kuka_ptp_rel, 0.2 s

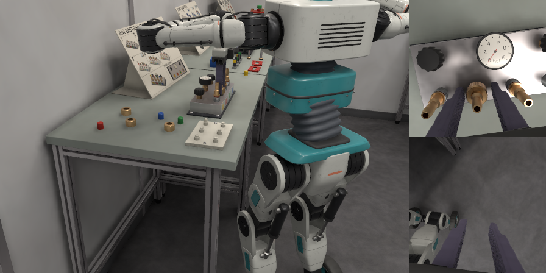R joints 120 92 -99 127 -78 107 39, 300 -399 1028, 0 0 -100, -5 -100 0, 40. L joints 78 57 -77 137 87 -96 132, 311 203 931, 1 0 -100, 80 -60 1, 47. Torso joints 367. Base. Camera -928 835 1390, 82 -38 -43, -41 -91 2

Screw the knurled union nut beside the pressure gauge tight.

L: GRIP(22.3)
